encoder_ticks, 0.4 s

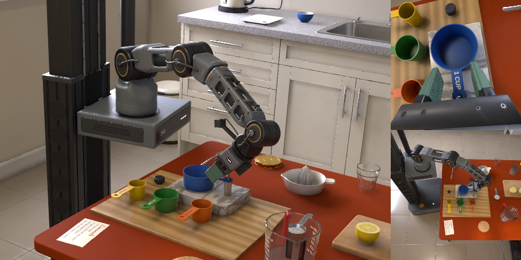R joints 32 69 49 -15 101 -20, 465 -304 98, -65 11 -75, 16 99 0, 52. Torso joints 469. Base. Camera 997 -1848 818, -34 87 -35, 93 38 4
2407,2831,2605,1878,3199,1821,52,469,0,0,2048

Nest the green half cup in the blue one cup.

2406,2755,2707,1773,3131,1740,52,469,0,0,2048
